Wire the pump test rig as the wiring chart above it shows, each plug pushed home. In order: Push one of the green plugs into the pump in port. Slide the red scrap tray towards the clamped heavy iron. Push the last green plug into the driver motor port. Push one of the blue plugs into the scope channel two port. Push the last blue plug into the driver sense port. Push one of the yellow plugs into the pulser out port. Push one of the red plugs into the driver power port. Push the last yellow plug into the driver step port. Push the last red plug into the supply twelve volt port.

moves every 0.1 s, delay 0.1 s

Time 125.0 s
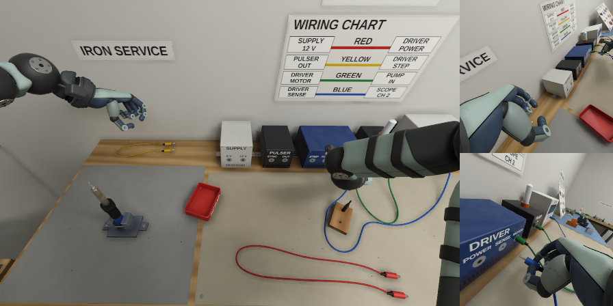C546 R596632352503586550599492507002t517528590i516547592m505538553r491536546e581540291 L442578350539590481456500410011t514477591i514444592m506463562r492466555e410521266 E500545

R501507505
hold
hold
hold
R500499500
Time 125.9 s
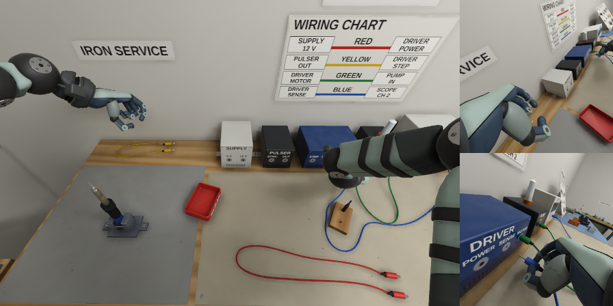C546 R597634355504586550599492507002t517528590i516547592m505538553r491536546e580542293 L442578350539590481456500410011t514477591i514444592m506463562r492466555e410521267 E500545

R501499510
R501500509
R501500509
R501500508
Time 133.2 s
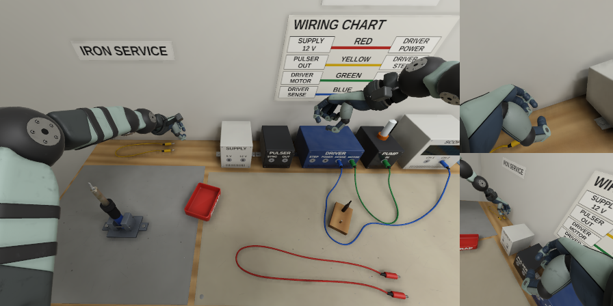C546 R558578350461590481457500590012t514522591i514557592m505537562r491534555e599528265 L459620390549586511522500402011t514477591i514444592m506463562r492466555e430545298 E500545

R500498498500500500500
R500499499
hold
hold
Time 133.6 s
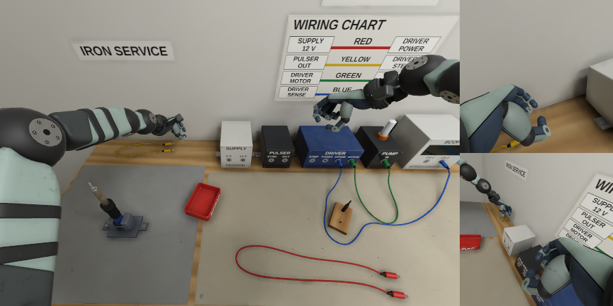C546 R558578350461590481456500590012t514522591i514557592m505537562r491534555e599528265 L459620390549586511521500402011t514477591i514444592m506463562r492466555e430545298 E500545

hold
R499499499 L499499499
R498499499 L498499499
hold
hold
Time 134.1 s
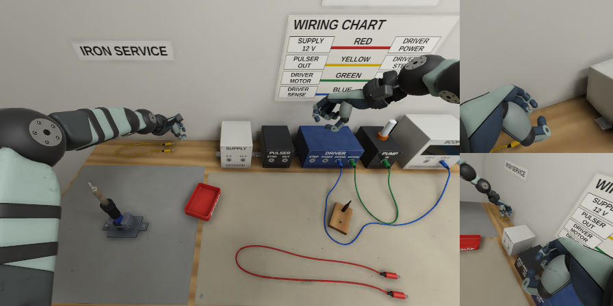C546 R557578351461590481456500590012t514522591i514557592m505537562r491534555e599528265 L459620390549586511522500402011t514477591i514444592m506463562r492466555e430545298 E500545

hold
B500501500
B500509500
R499499498 B500523499
L497499498500500500500 B500539498
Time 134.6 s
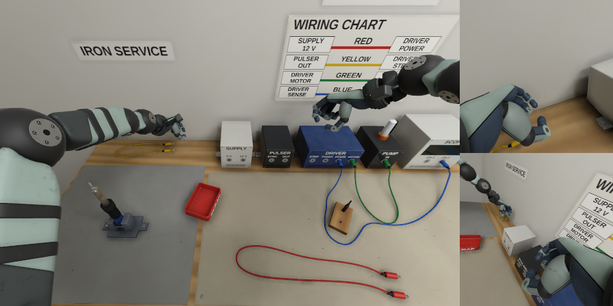C546 R557578350460590481456500590012t514522591i514557592m505537562r491534555e595528265 L458620390549587511522500402011t514477591i514444592m506463562r492466555e426545298 E500545

L493500498 B500551498
B499556499
B499555499
B499546499
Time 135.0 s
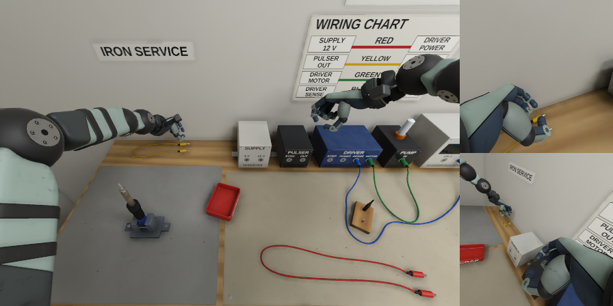C546 R557578350461590481456500590012t514522591i514557592m505537562r491534555e597528265 L459620390549586511522500402011t514477591i514444592m506463562r492466555e428545297 E500545

B500533498
B500516499
hold
hold
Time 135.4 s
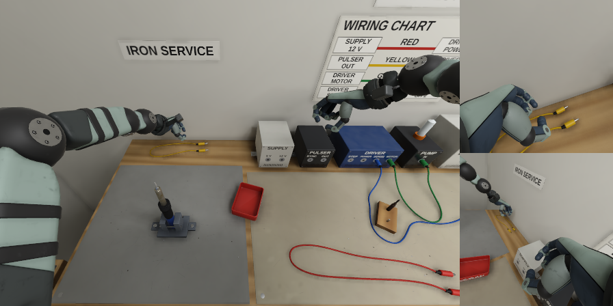C546 R558578350461590481457500590012t514522591i514557592m505537562r491534555e601528265 L460620390549586511521500402011t514477591i514444592m506463562r492466555e432545298 E500545

hold
hold
hold
hold
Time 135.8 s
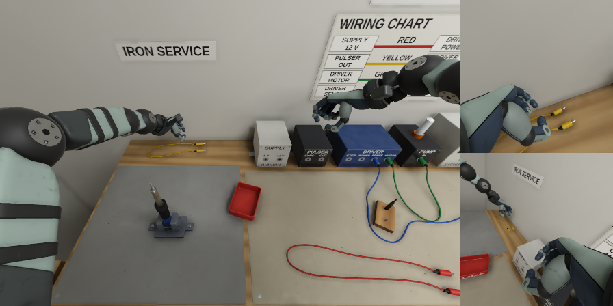C546 R557578350461590481457500590012t514522591i514557592m505537562r491534555e598528265 L459620390549587511521500402011t514477591i514444592m506463562r492466555e430545298 E500545

hold
hold
hold
hold
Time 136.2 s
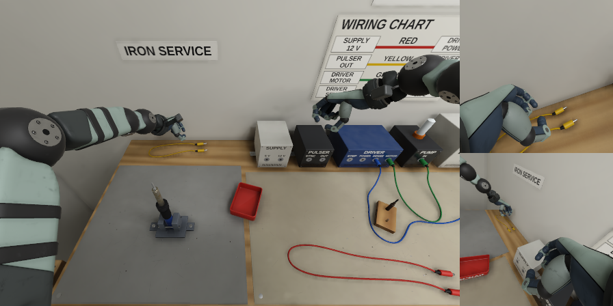C546 R557578350461590481456500590012t514522591i514557592m505537562r491534555e599528265 L459620390549587511522500402011t514477591i514444592m506463562r492466555e430545298 E500545

L507507499500502500500
L515517500500504500500
L521528501500506500500
L522534502501506500500
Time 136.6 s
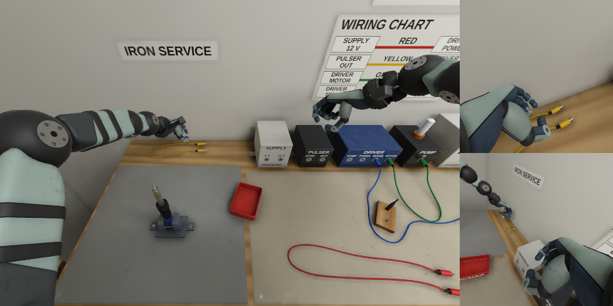C546 R557578350461590481456500590012t514522591i514557592m505537562r491534555e599528265 L463625391549587509518500402011t514477591i514444592m506463562r492466555e433550301 E500545

L518536500501505500500
L511531499
L506524499
L503518499
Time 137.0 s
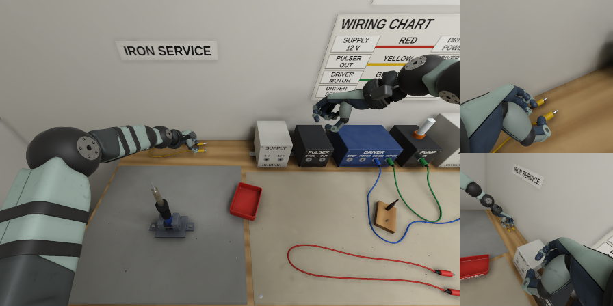C546 R557578350461590481456500590012t514522591i514557592m505537562r491534555e599528265 L470639391549587506512500401011t514477591i514444592m506463562r492466555e436560304 E500545

L501513499
L500509499
hold
L499501499
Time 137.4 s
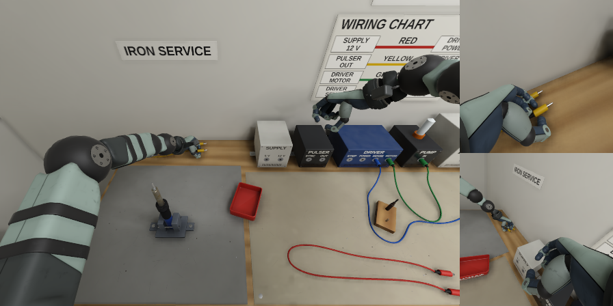C546 R557578350461590481456500590012t514522591i514557592m505537562r491534555e599528265 L470644391550587507512501401011t514477590i514444592m506463562r492466555e436563305 E500545

Lm499500500
hold
hold
hold
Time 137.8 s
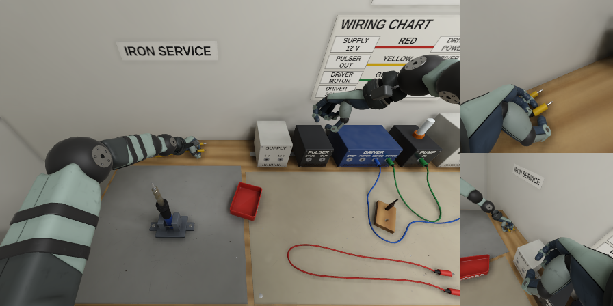C546 R557578350461590481457500590012t514522591i514557592m505537562r491534555e599528265 L470644391549587507512501401011t514477590i514444592m505464562r492466555e436563305 E500545

Lt500499500i500502500
Lt500495500i500505500
hold
Li501505500
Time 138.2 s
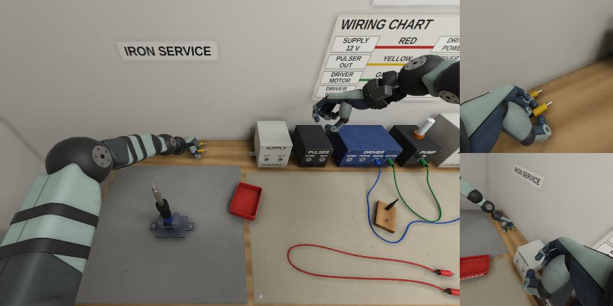C546 R557578350461590481456500590012t514522591i514557592m505537562r491534555e599528265 L470644391549587507512501401008t515475590i515446592m505464562r492466555e436564305 E500545

Li501505500
Li501505500
Lt500498500i500500499
Lt500500499i500503498
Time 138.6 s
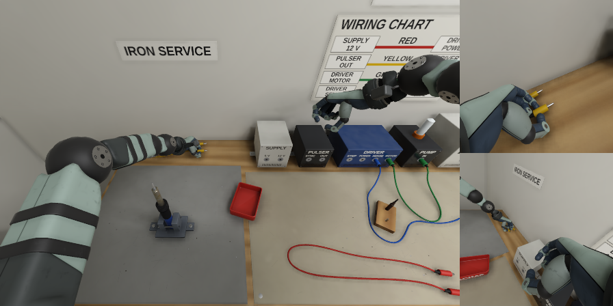C546 R557578350461590481456500590012t514522591i514557592m505537562r491534555e599528265 L470644391549587507512501401003t515473590i516451592m505464562r492466555e436564305 E500545

Lt500496498i501507497m500500498r500500498
Lt501493496i502510495m501500497
Li501509496r500500497
Lt500492497i501509496m500500497
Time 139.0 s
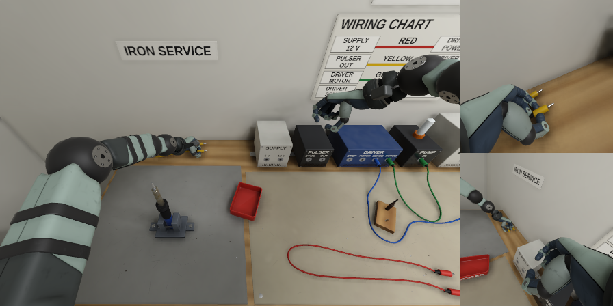C546 R557578350461590481456500590012t514522591i514557592m505537562r491534555e599528265 L470645391549587507512501401001t515472589i516453591m505464560r492466554e436564305 E500545

Lt500495498i501506497r500500498
Lt500495499i501505498m500500497r500500498
Lt500496499r500500498
L499499498t500494498m500500497r500500498
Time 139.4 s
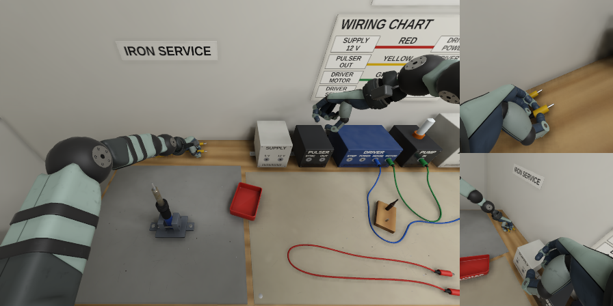C546 R557578350461590481456500590012t514522591i514557592m505537562r491534555e599528265 L470644391549587507512501401002t515473590i516453591m505464557r492466551e436563305 E500545

L499495498t501491496i502509495r500500498
L499488499r500499498
L499478498t501493497i501508496m500499498r500499498
L498471495500502500500
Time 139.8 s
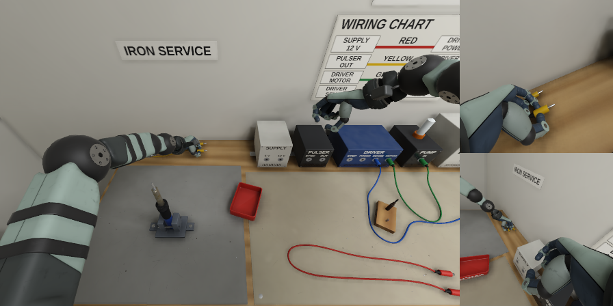C546 R557578350461590481456500590012t514522591i514557592m505537562r491534555e599528265 L470641391549587507512501401001t515472590i518453592m505464554r492465549e436560304 E500545

L493462487499505501500r500499499
L487457478499508502500r500499499
L482457470500509502500t501491496
L479463464500510502500
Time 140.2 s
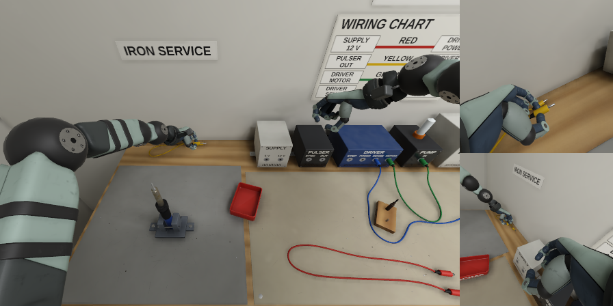C546 R557578350461590481456500590012t514522591i514557592m505537562r491534555e599528265 L467626385548588502504500400002t515472590i517453592m505463553r492464547e430544297 E500545

L477469460499511502500t501490495i501510494
L475474457499510502500t501488494i501511493
L474480455500509502500t501487493i502512492
L475485456500508502500t501485492i503513491
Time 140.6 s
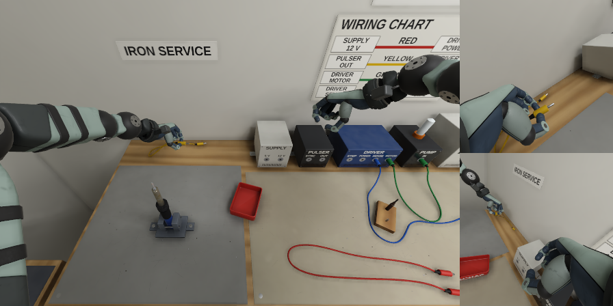C546 R557578350461590481456500590012t514522591i514557592m505537562r491534555e599528265 L457614368545589495490500400002t515472590i516454591m505463553r492464547e420530285 E500545

L479490462500506501500t502484491i503515490
L484495470
L491498483t502486493i503513492
Lt501491496i501509495
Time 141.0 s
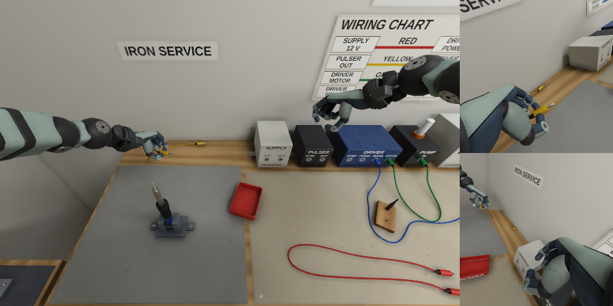C546 R557578351461590481456500590012t514522591i514557592m505537562r491534555e599528266 L449610353544590493483500401001t514472590i516454591m505463553r492464547e414525276 E500545

L500500499499500500500t501493497i501507496
hold
hold
hold
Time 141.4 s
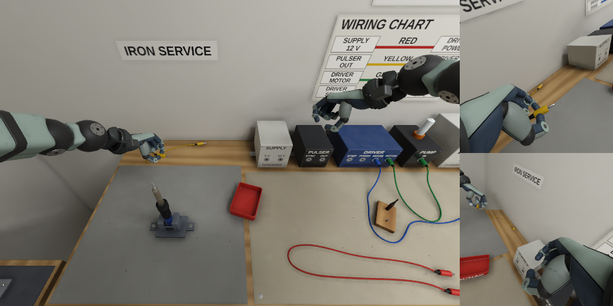C546 R557578350461590481456500590012t514522591i514557592m505537562r491534555e599528265 L449610353544590492483499401002t514473590i516454592m505463553r492464547e414525276 E500545

hold
B500496500
B500490500
B500482501
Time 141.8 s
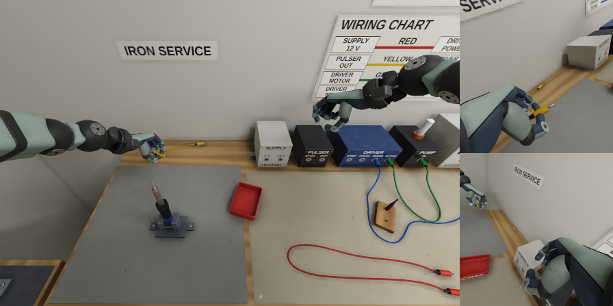C546 R558578350461590481457500590012t514522591i514557592m505537562r491534555e600528265 L449610353544589492483499401002t514473590i516454592m505463553r492464547e416525276 E500545

B500475501
B499467501
B499461500
B499454500
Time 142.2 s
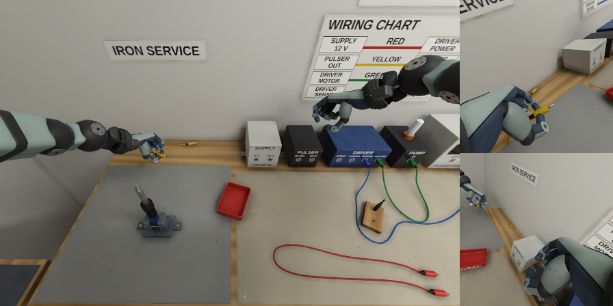C546 R558578350461590481457500590012t514522591i514557592m505537562r491534555e599528265 L449610353544589492483499401002t514473590i516454592m505463553r492464547e415525276 E500545

B500449501
B500444501
B500440501
B499435501
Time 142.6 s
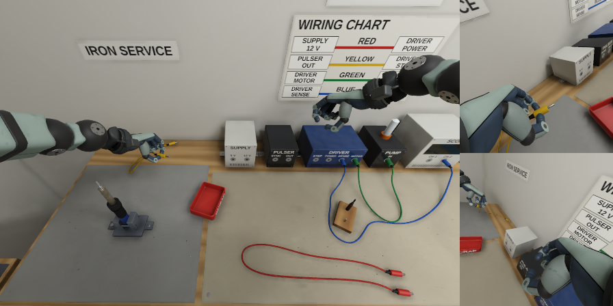C546 R558578350461590481457500590012t514522591i514557592m505537562r491534555e599528265 L449610353544589492483499401002t514473590i516454592m505463553r492464547e415525276 E500545

B499433502
B499432501
B499429501
Lt500492497 B499429501
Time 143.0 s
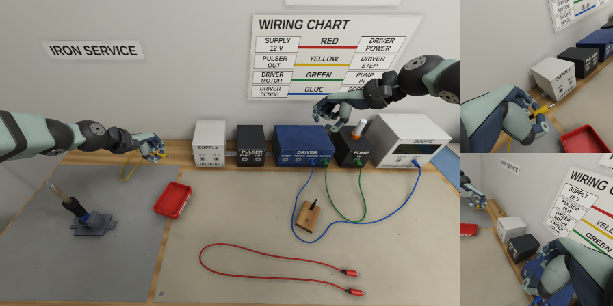C546 R557578350461590481457500590012t514522591i514557592m505537562r491534555e599528265 L449610353544589492483499401002t514473590i516454592m505463553r492464547e415525276 E500545

B499430502
B499431501
B499432501
B499435501
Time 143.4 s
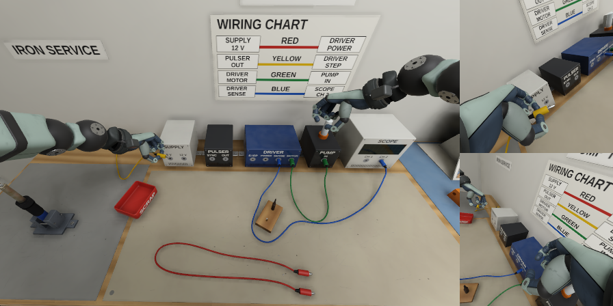C546 R557578350461590481456500590012t514522591i514557592m505537562r491534555e599528265 L449610353544590492483499401002t513473591i516454592m505463553r492464547e414525276 E500545

B500439502
B500444501
B500449501
B499454501
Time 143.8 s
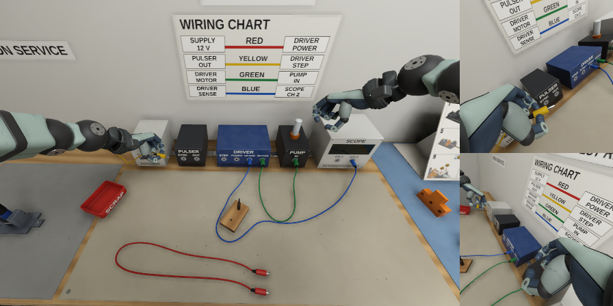C546 R557578351461590481456500590012t514522591i514557592m505537562r491534555e598528265 L448610353544590492483499401002t513473591i516454592m505463553r492464547e414525276 E500545

B499460501
B499467500
B500473500
B500480500
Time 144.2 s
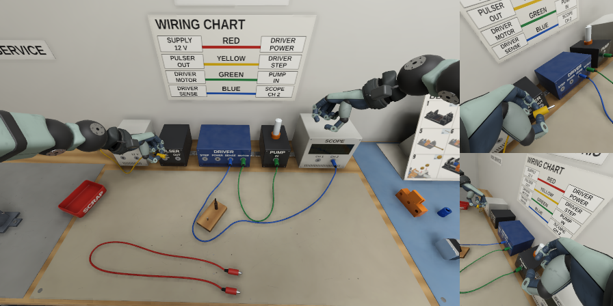C546 R557578351461590481456500590012t514522591i514557592m505537562r491534555e598528266 L448610353544590492483499401002t513473591i516454592m505463553r492464547e414525276 E500545

L498500500 B500488501
hold
hold
hold
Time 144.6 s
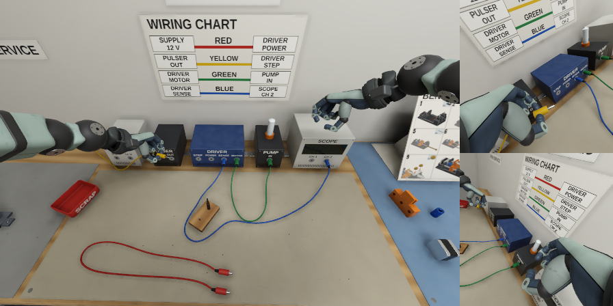C546 R557578350461590481456500590012t514522591i514557592m505537562r491534555e598528265 L448610353544590492483499401002t513473591i516454592m505463553r492464547e414525276 E500545

hold
hold
hold
hold
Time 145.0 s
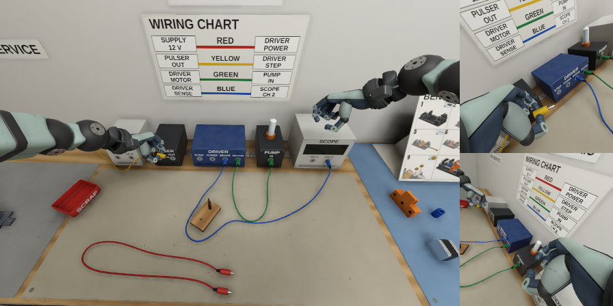C546 R557578350461590481456500590012t514522591i514557592m505537562r491534555e599528265 L448610353544590492483499401002t513473591i516454592m505463553r492464547e414525276 E500545

hold
hold
L499501499499496500500
L499503499498491500500
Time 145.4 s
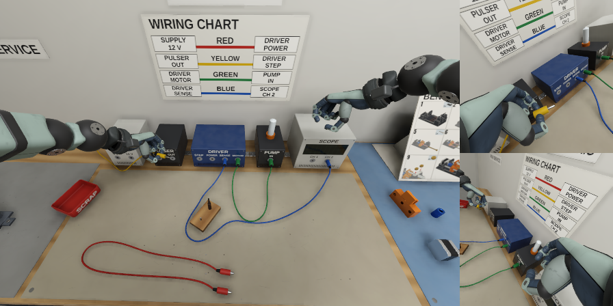C546 R557578350461590481456500590012t514522591i514557592m505537562r491534555e599528265 L448610353544589492486499401002t513473591i516454592m505463553r492464547e415525276 E500545

L499505498497487500500
L499505497496484499500
L499505496496482499500
L498505496496482499500
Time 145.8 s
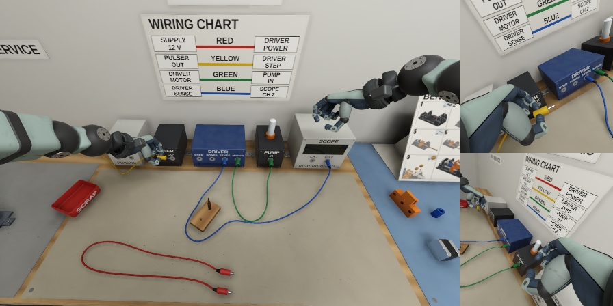C546 R557578350461590481456500590012t514522591i514557592m505537562r491534555e599528265 L448613353546589498508493401002t513473591i516454592m505463553r492464547e418523275 E500545

L498506496496482499500
L499506496495482498500
L500506495496483498500
L499506495496482498500
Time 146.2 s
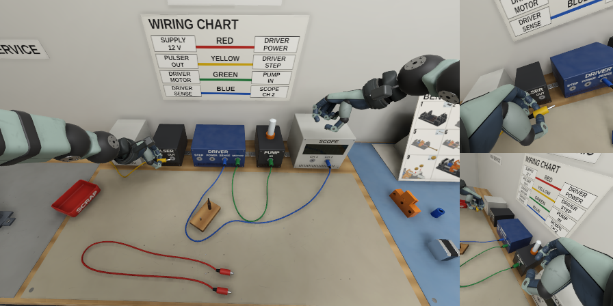C546 R557578350461590481456500590012t514522591i514557592m505537562r491534555e599528265 L448615351548588504533487406002t513473591i516454592m505463553r492464547e422521275 E500545

L499507496496482497500
L499506496496482497500
L499507496497482497500
L499507497497482497500
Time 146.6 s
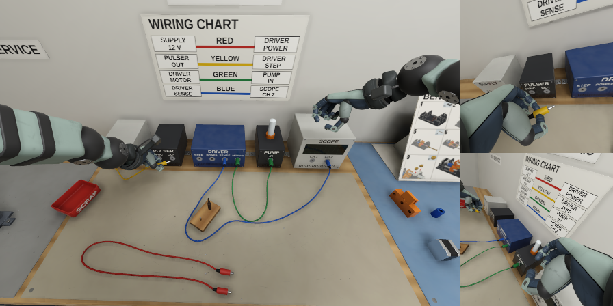C546 R557578351461590481456500590012t514522591i514557592m505537562r491534555e599528265 L447618350549586512555480419002t513473591i516454592m505463553r492464547e426520277 E500545

L500508497497483496500t500492496
L500508497497483496500
L500508498497482496500t503492496
L499509499498482496500
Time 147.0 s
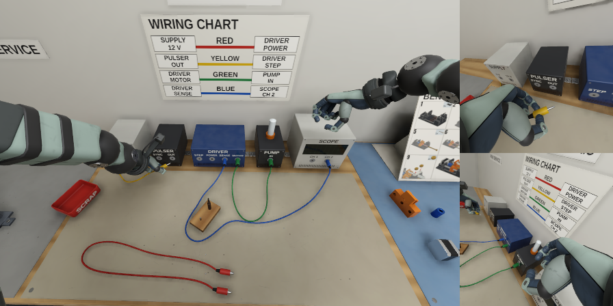C546 R557578351461590481456500590012t514522591i514557592m505537562r491534555e599528265 L447622350549584521573473437002t512473590i516454592m505463553r492464547e431521279 E500545

L499510499498482496500
L499510500498482496500
L500511502498482495500
L500512504499483495500
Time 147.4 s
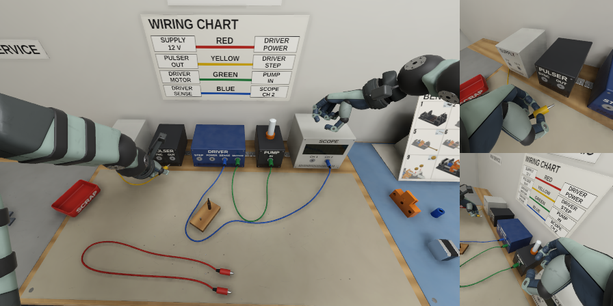C546 R557578350461590481456500590012t514522591i514557592m505537562r491534555e599528265 L447626351547582531585467458002t514473590i516454592m505463553r492464547e435523283 E500545

L499514507499484496500
L500515510500488497500
L500514512500493498500
L500512511
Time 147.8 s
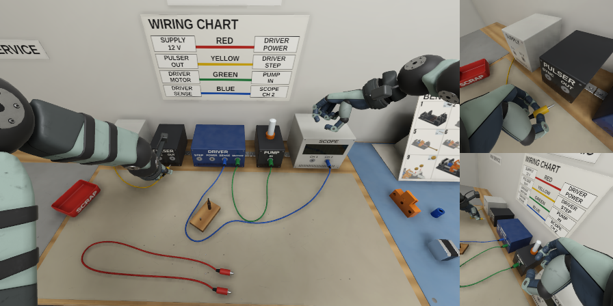C546 R557578350461590481457500590012t514522591i514557592m505537562r491534555e599528265 L447633355545580539589463474002t514473590i516454592m505463553r492464547e438529289 E500545

L499506506
L499501502
hold
hold
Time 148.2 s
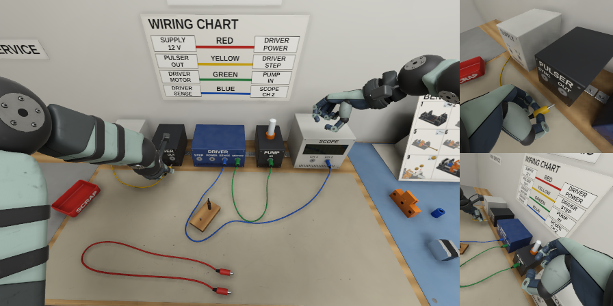C546 R557578350461590481456500590012t514522591i514557592m505537562r491534555e599528265 L447634357545580539589463475002t514473590i516454592m505463553r492464547e438531291 E500545

L498500504
L497500510
L496499513
L497499512
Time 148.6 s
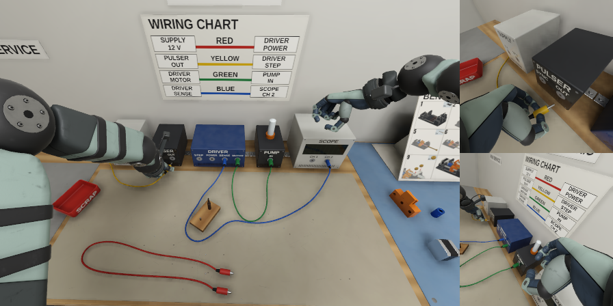C546 R557578350461590481457500590012t514522591i514557592m505537562r491534555e599528265 L446634361545580539589463475002t514473590i516454592m505463553r492464547e438532292 E500545

L498499508
L499499505
L499499503
L499500503
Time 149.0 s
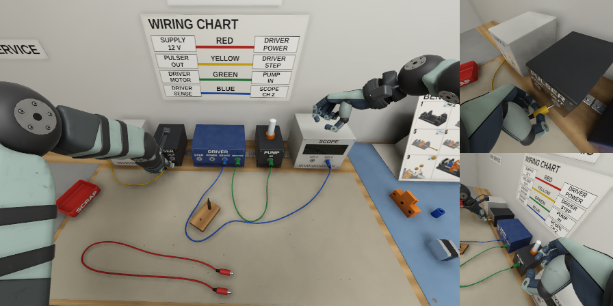C546 R557578350461590481456500590012t514522591i514557592m505537562r491534555e599528265 L446634364545580539589463475002t514473590i516454592m505463553r492464547e438534293 E500545

L500500502
L500499502
hold
hold
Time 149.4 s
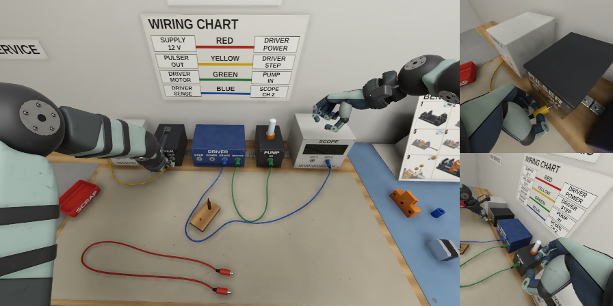C546 R557578350461590481456500590012t514522591i514557592m505537562r491534555e599528265 L446634365545580539589463475002t514473590i516454592m505463553r492464547e439534293 E500545

hold
L501499499498493500500t501488495i502511494
L503498498496486500500t502485492i503514491
L505498498495484500500
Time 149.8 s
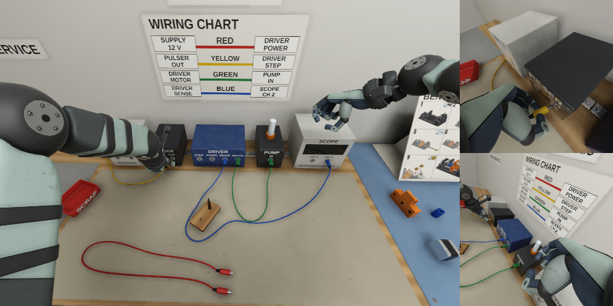C546 R557578350461590481456500590012t514522591i514557592m505537562r491534555e599528265 L447634365541582541591462484002t514472590i516454592m505463553r492464547e441535294 E500545

L505497500495484501500t502484492
L504497501494484501500t503481490i503516489
L504498502495484500500t504479487i504519486
L503498505496487500500t505477485i505521483
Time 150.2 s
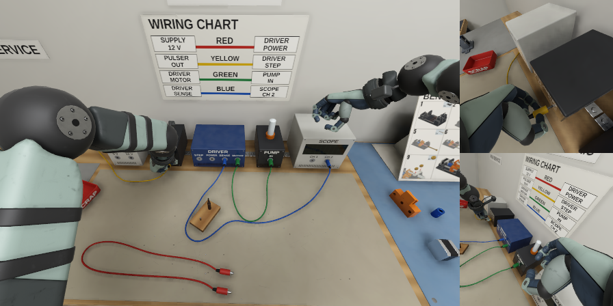C546 R557578350461590481457500590012t514522591i514557592m505537562r491534555e599528265 L448634365531585542592463509001t513472590i516454592m505463553r492464547e447537296 E500545

L502498507497490500500t506474482i506523480
L500498509497491500500t506472479i506525477
L500498509498492500500t506471477i507526475
L499498511499493500500
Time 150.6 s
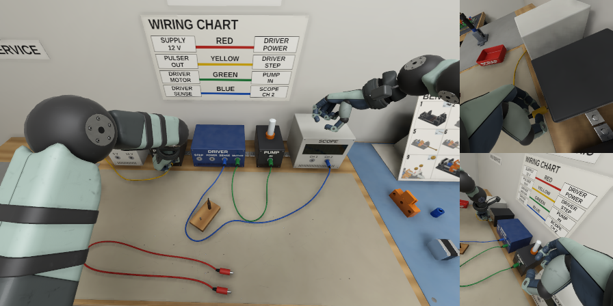C546 R557578351461590481457500590012t514522591i514557592m505537562r491534555e598528266 L449633368524588542590464523000t511470590i515453592m505463553r492464547e452541299 E500545

L499498512499494500500
L499498511
L500497510
L500497505t512474479i507528474
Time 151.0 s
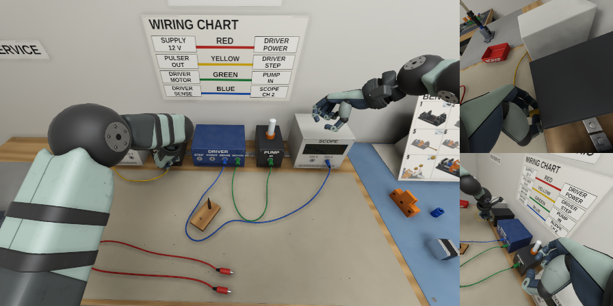C546 R557578351461590481456500590012t514522591i514557592m505537562r491534555e599528266 L449634370522588541589464530000t507468589i516452592m505463553r492464547e454545300 E500545

L500497503
L500497501501502500500
L500497499502503500500
L500497499502503500500
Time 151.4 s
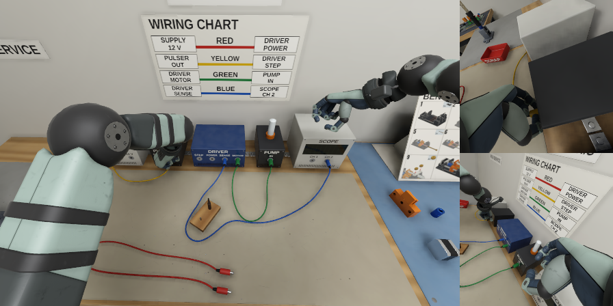C546 R557578351461590481456500590012t514522591i514557592m505537562r491534555e599528265 L449634369522588542589464528000t507468589i516452592m505463553r492464547e453543299 E500545

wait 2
Li507528475
Lt510480487i505522482m500500502r500501502
Lt507495496i501506494m500501506r500502505
Lt506508501i499493499m500500507r500502506
